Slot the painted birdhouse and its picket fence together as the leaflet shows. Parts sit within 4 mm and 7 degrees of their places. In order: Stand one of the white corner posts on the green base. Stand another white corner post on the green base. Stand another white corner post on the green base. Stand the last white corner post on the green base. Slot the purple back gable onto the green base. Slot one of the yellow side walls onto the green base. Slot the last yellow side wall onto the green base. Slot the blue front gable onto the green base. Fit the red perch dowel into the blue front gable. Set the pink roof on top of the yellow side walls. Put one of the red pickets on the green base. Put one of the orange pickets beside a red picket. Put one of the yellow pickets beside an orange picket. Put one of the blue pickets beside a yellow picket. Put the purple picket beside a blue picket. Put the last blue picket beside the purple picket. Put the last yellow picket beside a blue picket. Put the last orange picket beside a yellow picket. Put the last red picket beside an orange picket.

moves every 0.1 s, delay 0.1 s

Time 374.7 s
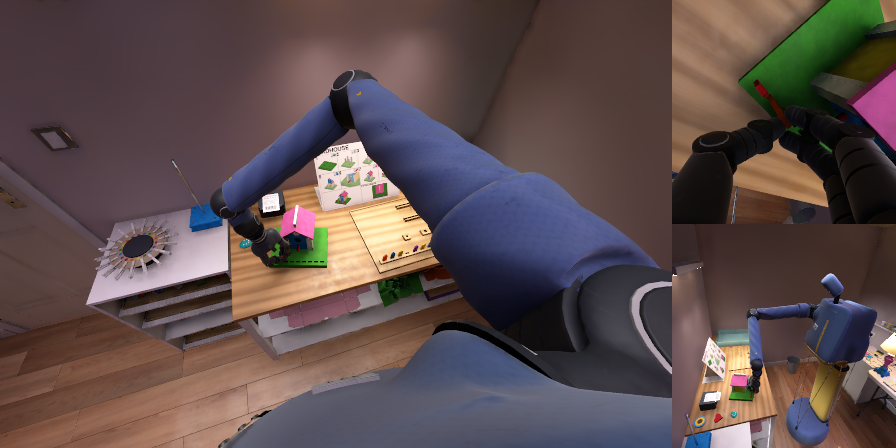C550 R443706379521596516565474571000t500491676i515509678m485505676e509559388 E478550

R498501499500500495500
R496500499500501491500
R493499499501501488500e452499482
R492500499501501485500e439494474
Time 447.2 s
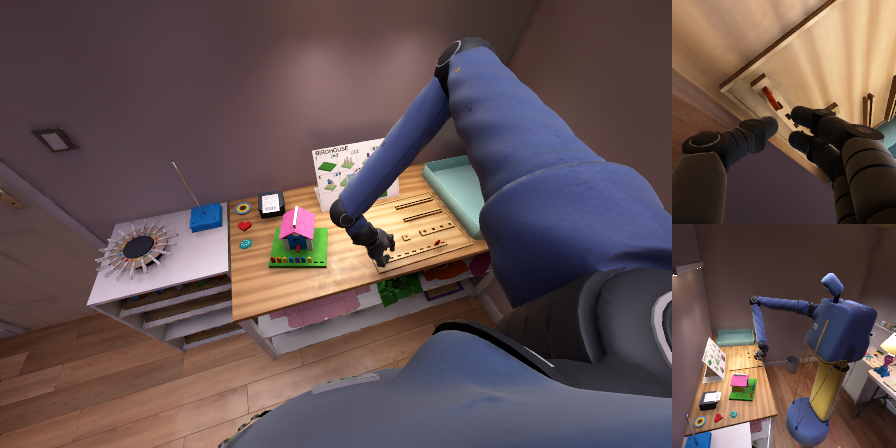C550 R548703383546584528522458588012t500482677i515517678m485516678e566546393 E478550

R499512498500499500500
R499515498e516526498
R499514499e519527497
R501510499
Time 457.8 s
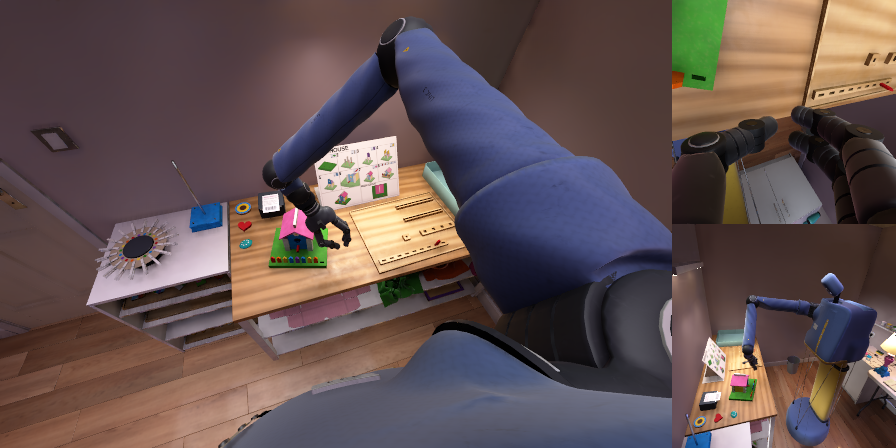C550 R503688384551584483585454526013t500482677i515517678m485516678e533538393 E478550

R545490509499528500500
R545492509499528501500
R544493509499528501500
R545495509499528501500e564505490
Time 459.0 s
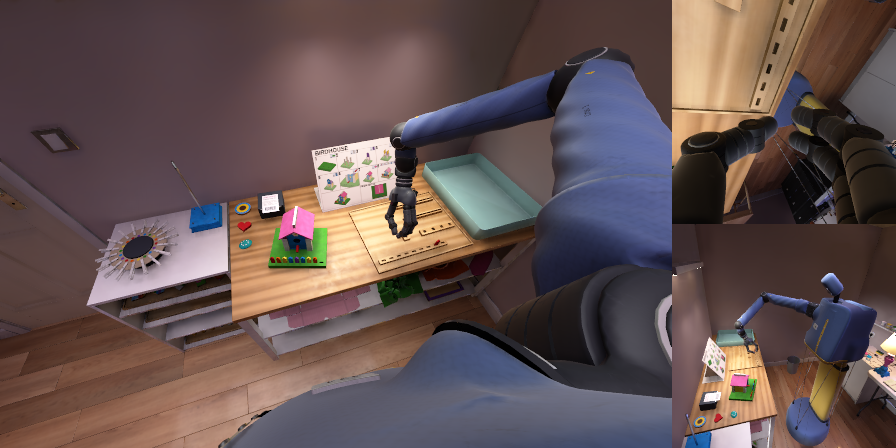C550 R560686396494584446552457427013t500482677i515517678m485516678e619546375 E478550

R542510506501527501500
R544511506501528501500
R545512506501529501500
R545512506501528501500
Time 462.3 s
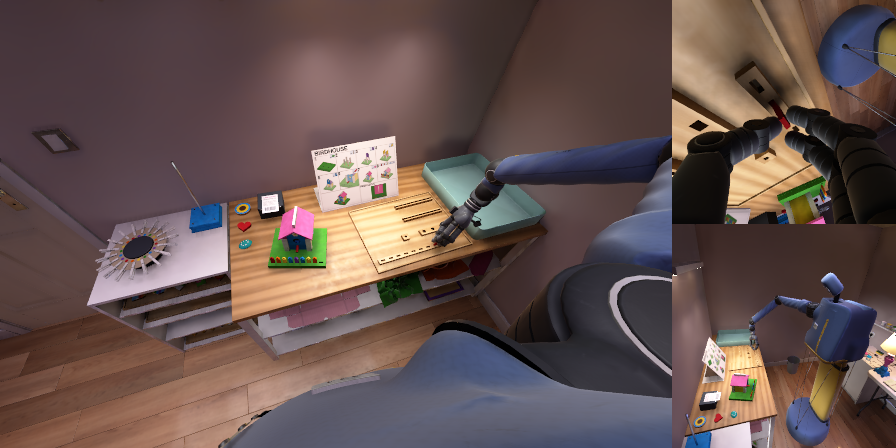C550 R606711404452585479478465409002t500487677i515511678m485511678e660561337 E478550

Rt500501499i500498498m500499499
Rt500503497i500496497m500499498
Rt500506496i500493496m500497498
Ri500494497
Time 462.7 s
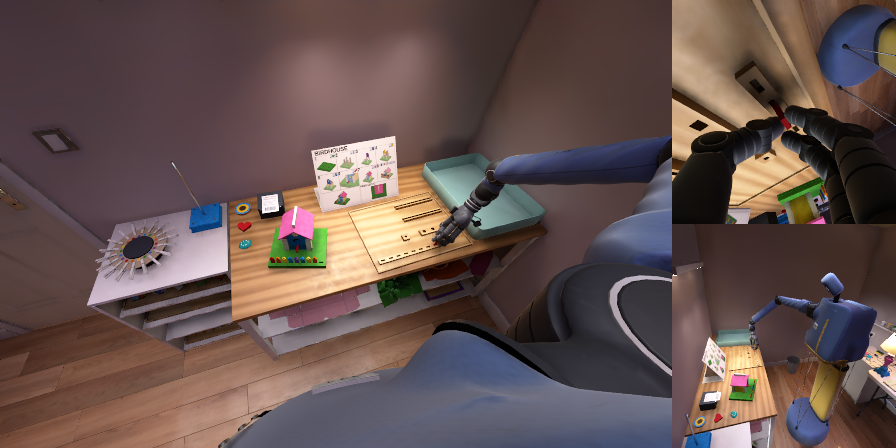C550 R606711404452585479478465409000t500489676i515510678m485508677e660561337 E478550

hold
hold
Ri500494498
hold
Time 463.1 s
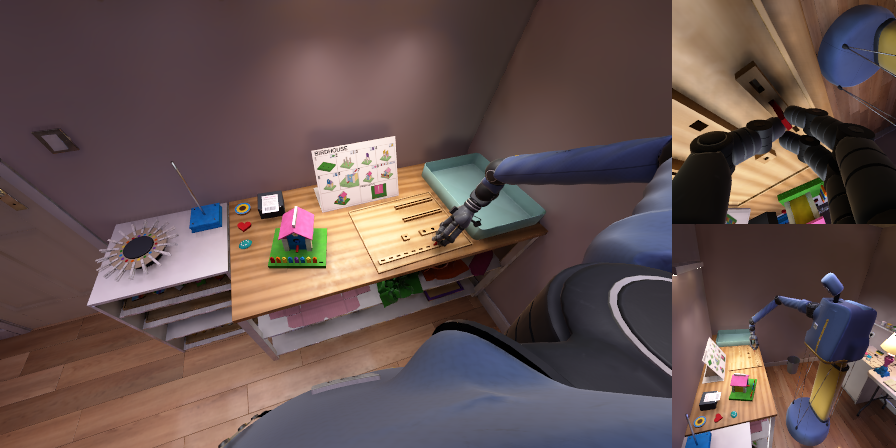C550 R606711404452585479478465409000t500490675i515509678m485505676e660561337 E478550

hold
R500498499
hold
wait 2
R499486498
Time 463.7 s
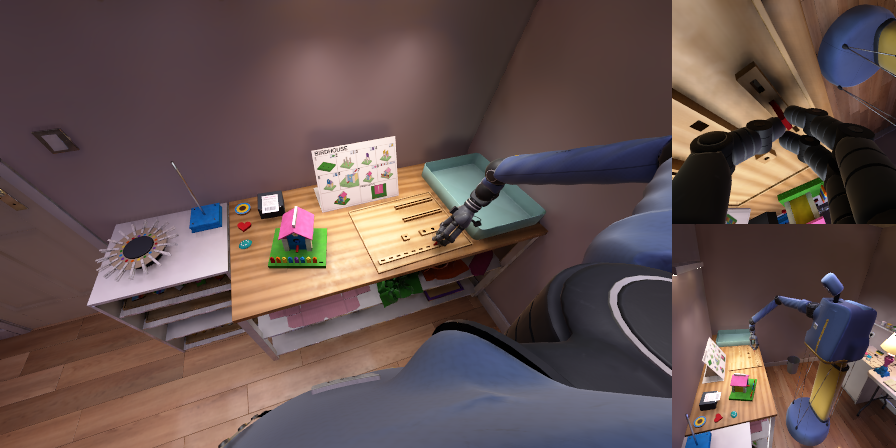C550 R607711404452585479478465409000t500490675i515509678m485505676e660561337 E478550

R496475498500499500500
R479476494500494499500
R459485491500488498500
R451493491500480497500e473498534
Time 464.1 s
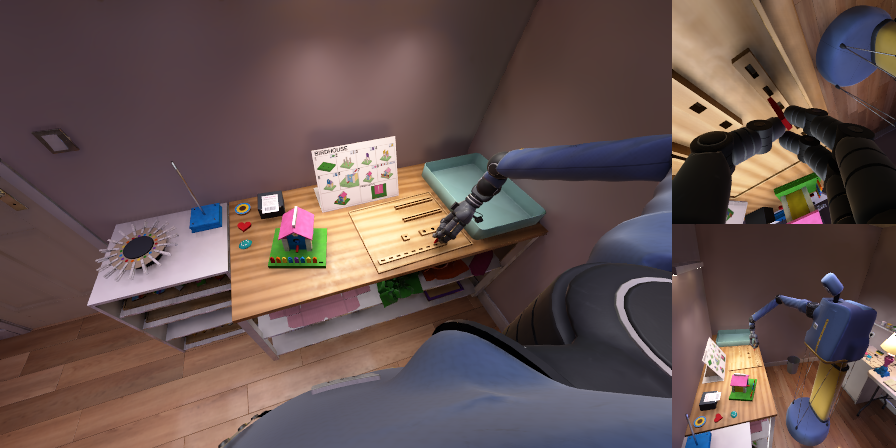C550 R603704404453585478481466408000t500490675i515509678m485505676e661558335 E478550

R453497492500474497500
R456497492501472496500e463502543
R459498491501471496500e461505540
R460497490501471496500
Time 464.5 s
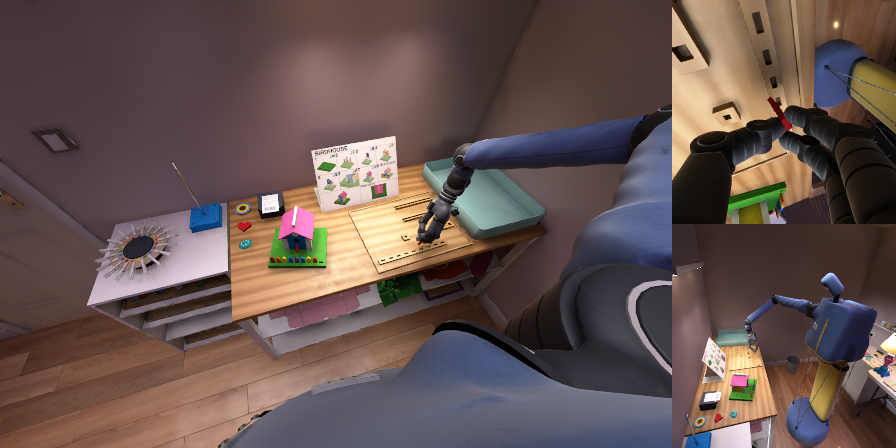C550 R584702400467588465512467406000t500490675i515509678m485505676e650557349 E478550

R460497490502471496500
R460497491503471497500
R460497491503472497500
R460497490503472497500e453495533
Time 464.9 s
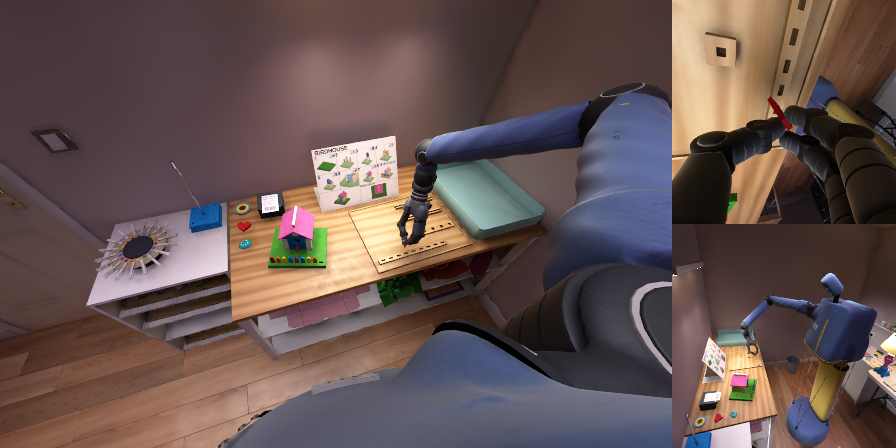C550 R567701396489590458550469419000t500490675i515509678m485505676e634557365 E478550

R460497490503471497500e450494532
R460497490503471498500e450496530
R460498490503472498500e451497525
R461497490504472499500e454495521
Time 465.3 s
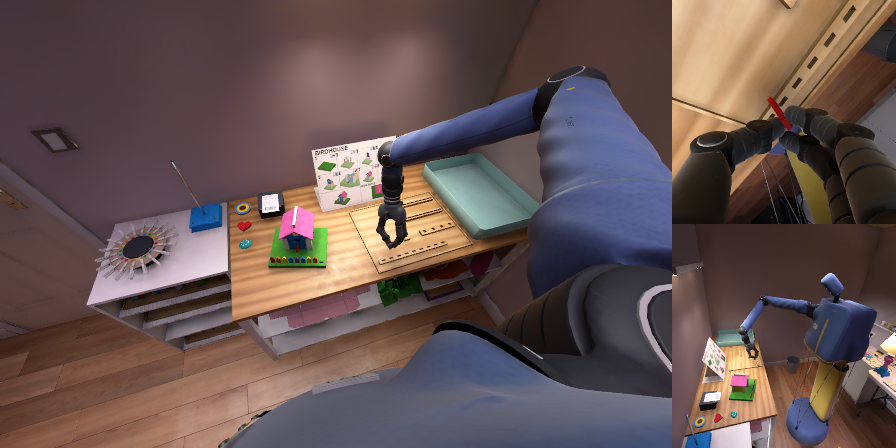C550 R551701392510592462578469446000t500490675i515509678m485505676e614554378 E478550

R461498489504472499500t500504499i500493497e454495520
R461498489504472500500e453496518
R461497489504472500500
R460496490505471501500
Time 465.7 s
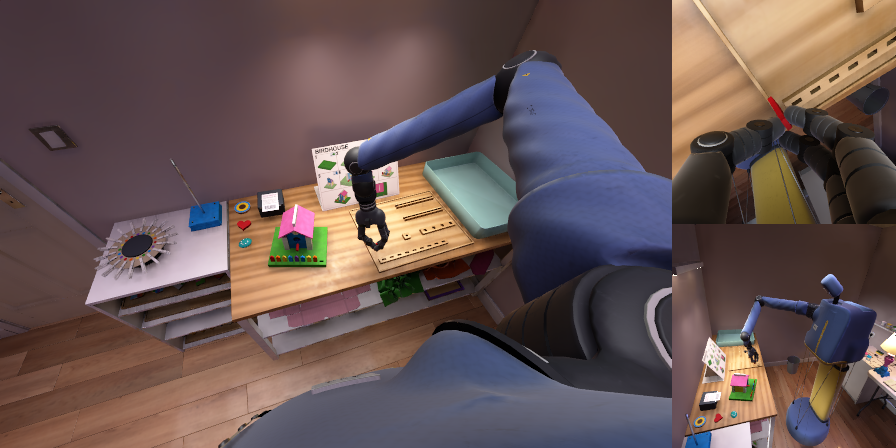C550 R535700389525594475594470481000t500490676i515509678m485505676e594550387 E478550

R462500488504472501500
R461497489504472502500
R462497489504472502500e459496507
R462498490503471502500e462496506
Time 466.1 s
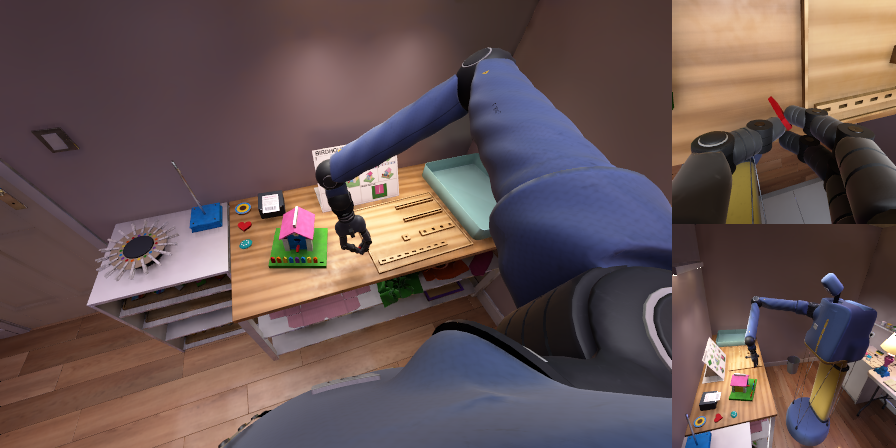C550 R518701385530595493594472521000t500490676i515509678m485505676e575550392 E478550

R461498490503471503500
R460498489503472503500
R458498488503474503500
R460501488502479503500e467501502
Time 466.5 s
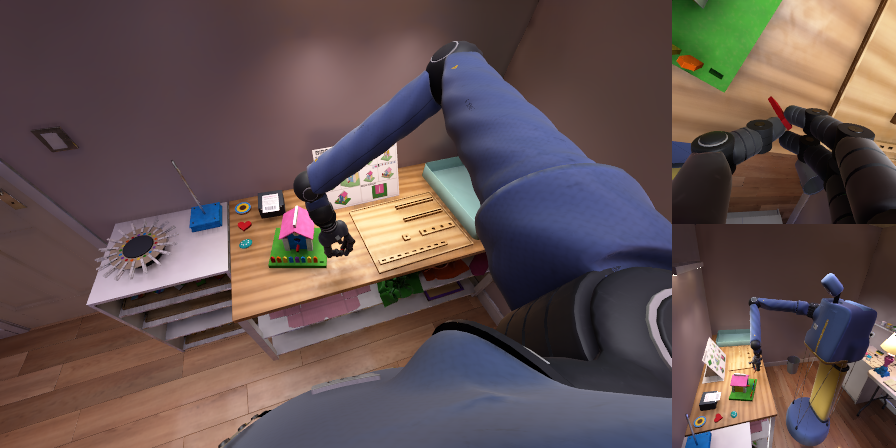C550 R501700382526596510578473557000t500490676i515509678m485505676e559548394 E478550

R466505491501487502500
R479509495500494501500
R492511498500498501500e502517500
R499507499e509515500
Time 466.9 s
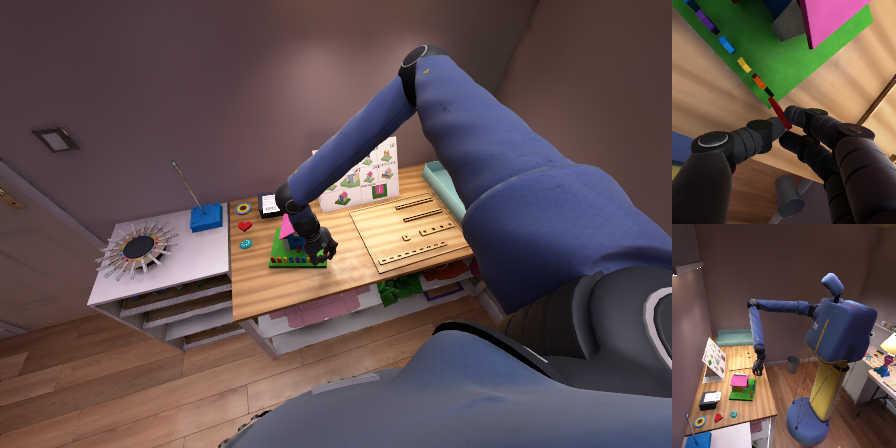C550 R487703379521596517564474572000t500490676i515509678m485505676e546550394 E478550

Re507508500
hold
hold
R497501499502500499500
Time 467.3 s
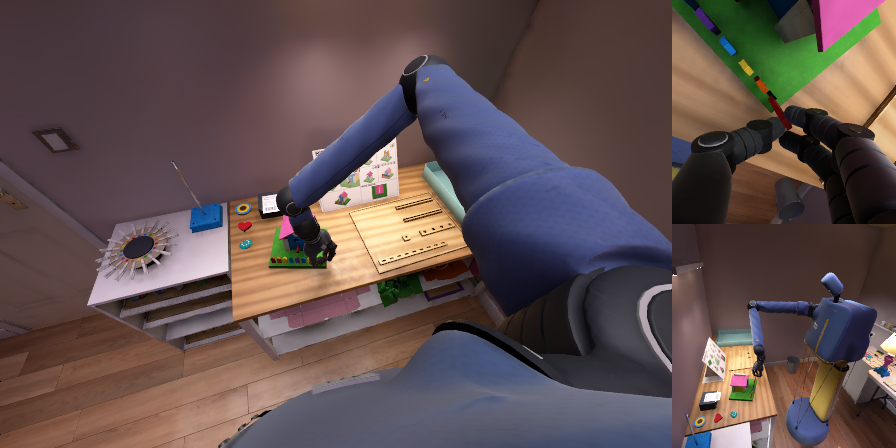C550 R486706378520597517564474573000t500490676i515509678m485505676e548554394 E478550

R496503500503500499500
R497503500
R499502499
R500502499
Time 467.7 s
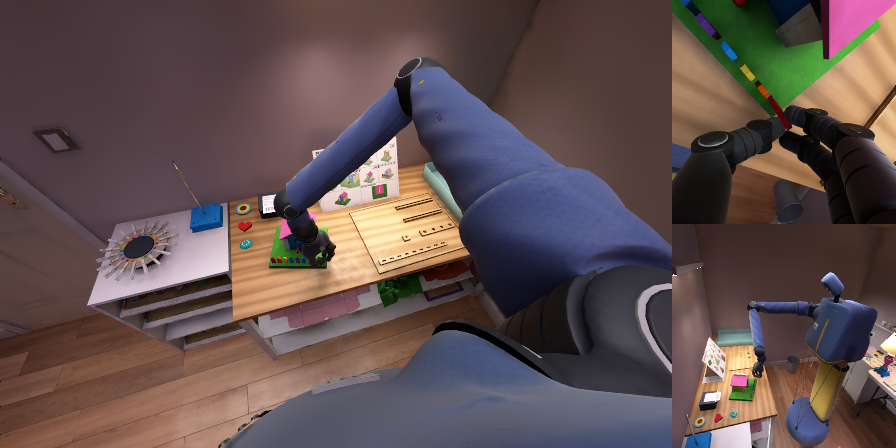C550 R486707379521596519563472572000t500490676i515509678m485505676e545555394 E478550

hold
R499500499501501497500
R498500499501501494500
R495501499500501491500
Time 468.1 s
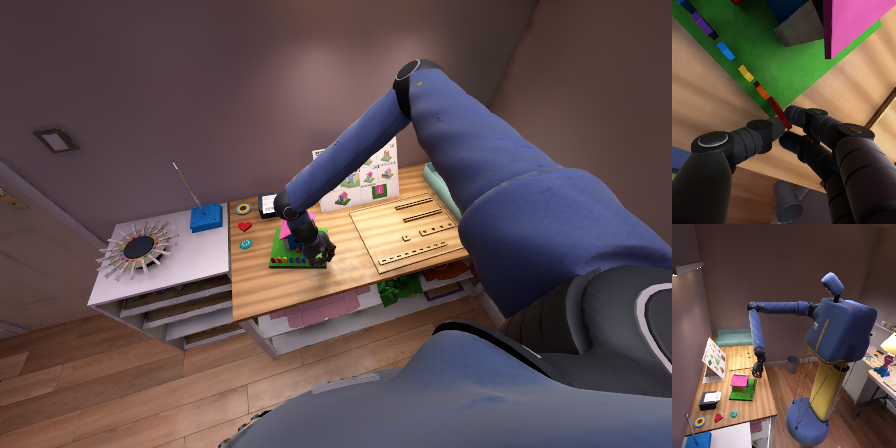C550 R486708379522596520563471571000t500490676i515509678m485505676e543556394 E478550

R494500500500501488500
R493500499500501485500
R492500499500501484500e440503489
R491500499500501486500e437496486
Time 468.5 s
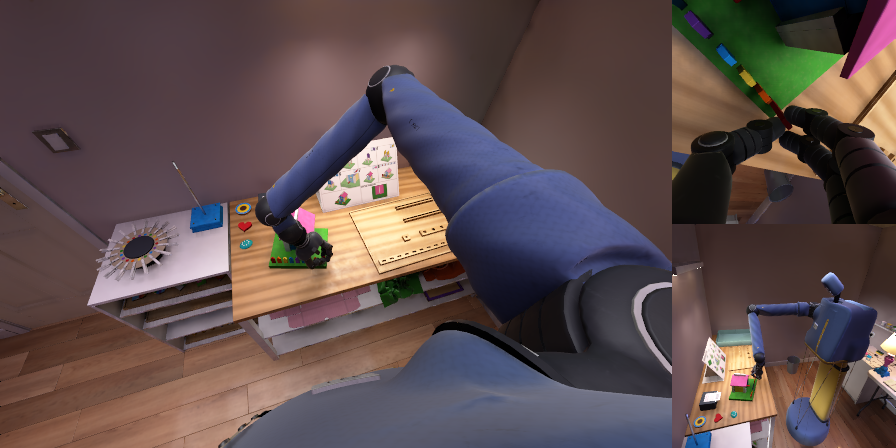C550 R484709379538591519559461571000t500490676i515509678m485505676e526559392 E478550

R492499500501501488500e444495485
R495499500501500493500e466498490
Re488500496
hold
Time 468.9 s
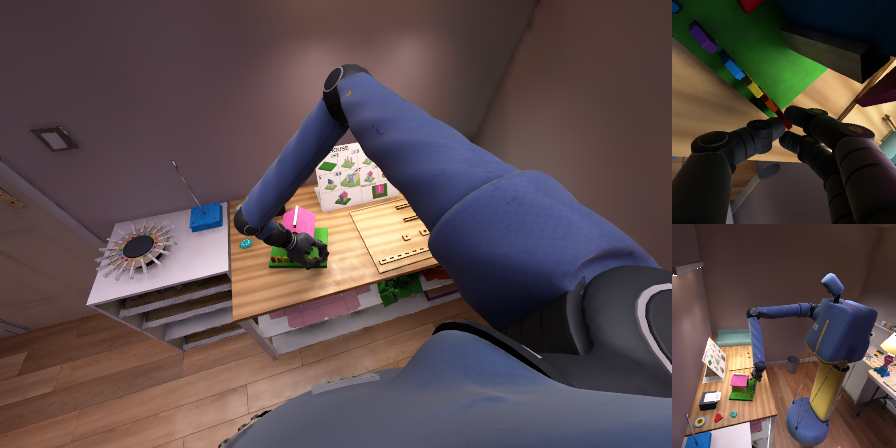C550 R482708379552583518552452570000t500490676i515509678m485505676e506556387 E478550

R500499499500500500500
hold
R498499497503498499500
R499501497505497499500
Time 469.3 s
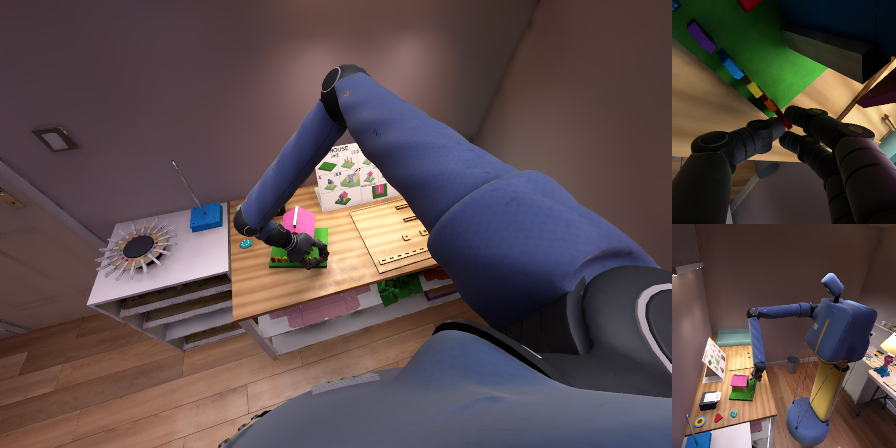C550 R482708379553583518552452570000t500490676i515509678m485505676e504556387 E478550

R499503497504497500500
R500505499i500494498
Rt500501500i500498500
Rt500499500i500501500m500501500
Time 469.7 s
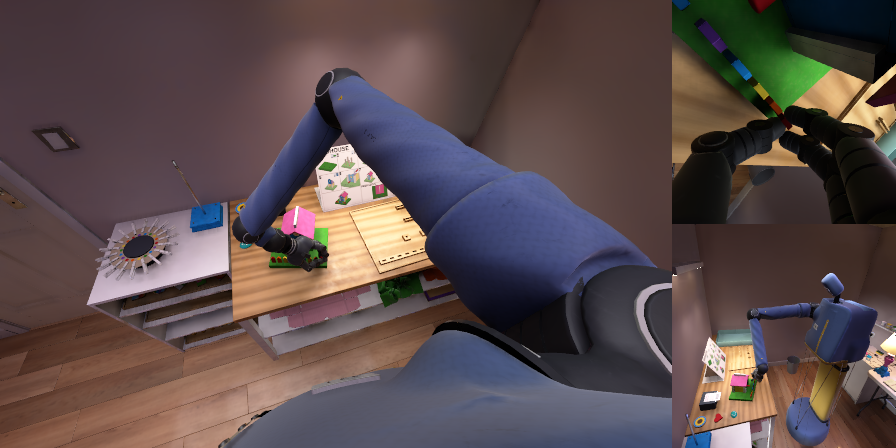C550 R482710379552582524549448570000t500490676i515509678m485505676e502558386 E478550

Rt500498500i500502500m500503500
Rt500496500i500503499m500504500
Rt500495500i500504499m500505500
Rt500494500i500505499m500507501
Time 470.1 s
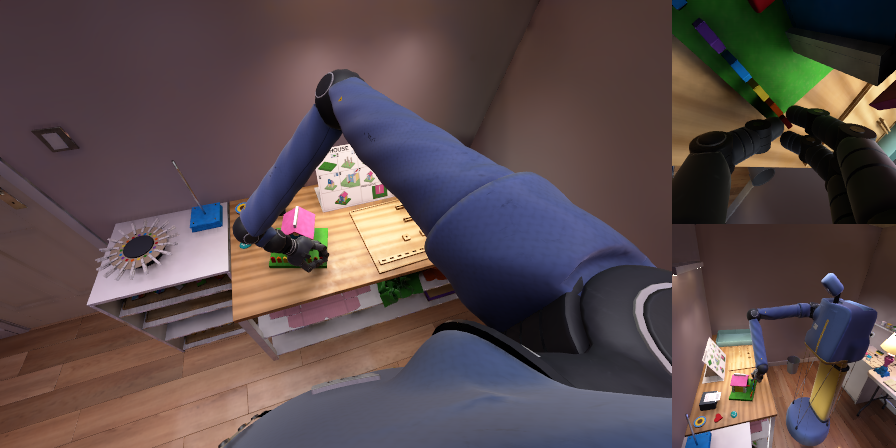C550 R482710379552582524549448570000t500488676i515512678m485507676e501558386 E478550

R500499499i500504500m500507501
Rm500506502
hold
hold
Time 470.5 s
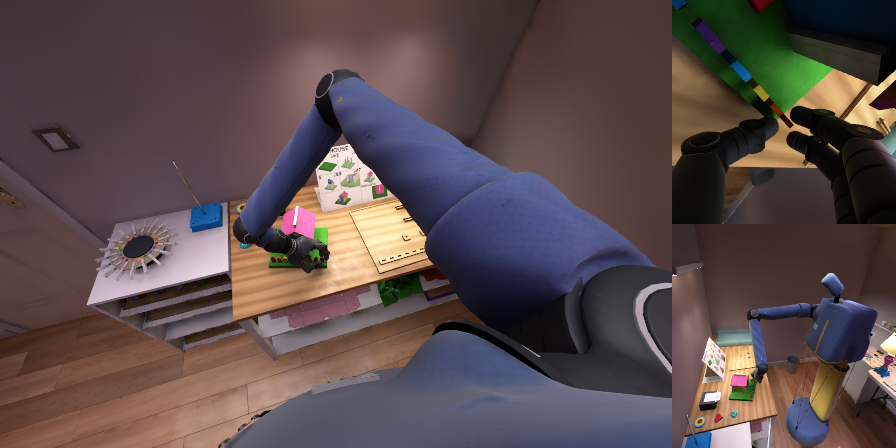C550 R482711379552582524549448570011t500482676i515516678m485515677e501558386 E478550

hold
Rt500500501
R499493499
R499484498
R495475495500499502500t500491500i500509500m500509500
